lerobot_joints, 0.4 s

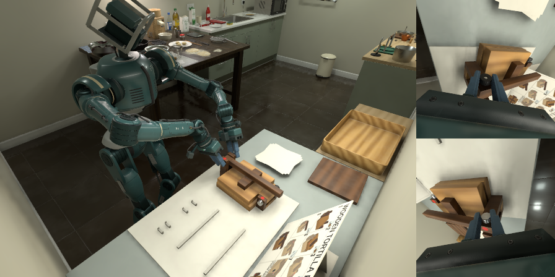R joints 95 25 -114 101 59 -52 16, 531 -42 108, 49 19 -85, -86 30 -42, 21. L joints 60 27 -67 92 -128 69 128, 563 44 103, 42 -32 -85, 82 -27 51, 25. Torso joints 467. Base. Camera 850 -778 824, -37 72 -59, 89 46 1
{"right_j1.pos": 95.2, "right_j2.pos": 25.0, "right_j3.pos": -114.3, "right_j4.pos": 101.0, "right_j5.pos": 58.5, "right_j6.pos": -52.2, "right_j7.pos": 16.4, "right_grip.pos": 19, "left_j1.pos": 59.6, "left_j2.pos": 26.7, "left_j3.pos": -66.5, "left_j4.pos": 91.8, "left_j5.pos": -128.2, "left_j6.pos": 68.8, "left_j7.pos": 127.5, "left_grip.pos": 23, "t1.pos": 466.8, "forward.pos": 0.0, "left.pos": 0.0, "turn_left.pos": 0.0}

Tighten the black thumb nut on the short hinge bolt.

{"right_j1.pos": 95.1, "right_j2.pos": 25.0, "right_j3.pos": -114.2, "right_j4.pos": 100.6, "right_j5.pos": 58.4, "right_j6.pos": -52.2, "right_j7.pos": 16.5, "right_grip.pos": 10, "left_j1.pos": 59.5, "left_j2.pos": 26.8, "left_j3.pos": -66.5, "left_j4.pos": 91.9, "left_j5.pos": -127.9, "left_j6.pos": 69.0, "left_j7.pos": 127.5, "left_grip.pos": 37, "t1.pos": 466.8, "forward.pos": 0.0, "left.pos": 0.1, "turn_left.pos": 0.0}
